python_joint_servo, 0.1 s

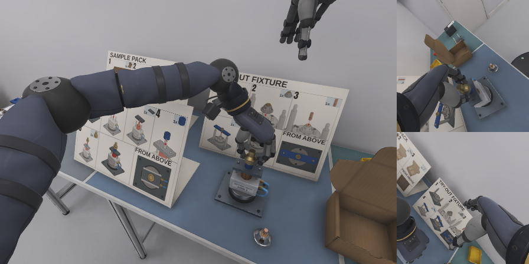R joints 116 34 -74 82 -101 98 -134, 586 -171 411, 0 0 -100, 100 0 0, 96, tips 15 -12 123, 21 106 124, 4 106 125, -13 107 122, -28 104 102. L joints 99 9 -95 75 128 -65 -53, 486 -109 161, 0 1 -100, 38 92 1, 22, tips 14 -28 124, 24 -65 125, 7 -65 125, -10 -41 57, -21 -40 52. Torso joints 671. Base. Camera 135 6 532, 77 5 -64, 6 -100 0
right.servo_j([2.019, 0.598, -1.296, 1.438, -1.755, 1.707, -2.337])
right.gripper.move(0.096)
right.move_thumb(0.015, -0.012, 0.123)
right.move_index(0.021, 0.106, 0.124)
right.move_middle(0.004, 0.106, 0.125)
right.move_ring(-0.013, 0.107, 0.122)
right.move_little(-0.028, 0.104, 0.102)
left.servo_j([1.726, 0.152, -1.654, 1.316, 2.226, -1.132, -0.922])
left.gripper.move(0.022)
left.move_thumb(0.014, -0.028, 0.124)
left.move_index(0.024, -0.065, 0.125)
left.move_middle(0.007, -0.065, 0.125)
left.move_ring(-0.010, -0.041, 0.057)
left.move_little(-0.021, -0.040, 0.052)
torso.move(0.671)
base.move(0.000, 0.000, 0.000)

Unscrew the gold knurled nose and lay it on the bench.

right.servo_j([2.018, 0.600, -1.296, 1.439, -1.755, 1.707, -2.338])
left.servo_j([1.876, 0.224, -1.830, 1.539, 2.122, -0.791, -0.411])
left.gripper.move(0.008)
left.move_thumb(0.016, -0.040, 0.120)
left.move_index(0.023, -0.059, 0.123)
left.move_middle(0.006, -0.059, 0.122)
left.move_ring(-0.010, -0.042, 0.056)
left.move_little(-0.021, -0.041, 0.051)
